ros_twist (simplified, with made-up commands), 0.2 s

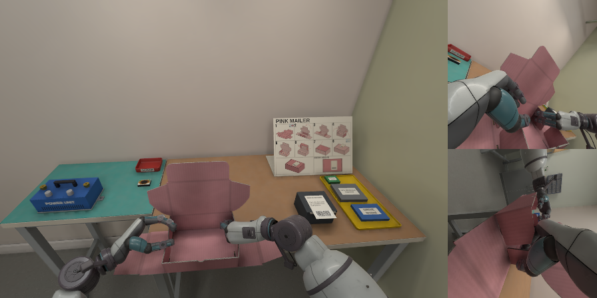R 668 56 46, 70 31 -64, -34 94 8, 4, tips 21 44 153, 30 69 155, 6 67 155. L 568 255 97, 25 -95 -21, -95 -19 -25, 29, tips 22 -33 153, 30 -83 154, 6 -83 154. Base. Head 9 32. Camera 194 15 685, 83 14 -53, 16 -99 0

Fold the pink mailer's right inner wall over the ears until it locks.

right_twist: {linear: {x: -0.002, y: -0.002, z: -0.006}, angular: {x: 0.00, y: 0.00, z: 0.00}}
right_gripper: {position: 0.000}
right_thumb: {thumb_x: 0.004, thumb_y: -0.011, thumb_z: 0.000}
right_index: {index_x: 0.000, index_y: -0.008, index_z: 0.001}
right_middle: {middle_x: 0.000, middle_y: 0.008, middle_z: 0.000}
left_twist: {linear: {x: -0.010, y: 0.009, z: 0.064}, angular: {x: 0.02, y: -0.01, z: 0.04}}
left_gripper: {position: 0.038}
left_thumb: {thumb_x: -0.003, thumb_y: 0.017, thumb_z: -0.002}
left_index: {index_x: 0.000, index_y: -0.018, index_z: -0.003}
left_middle: {middle_x: 0.000, middle_y: -0.018, middle_z: -0.002}
cmd_vel: {linear: {x: 0.000, y: 0.000}, angular: {z: 0.00}}
head: {pan: 0.00, tilt: 0.00}
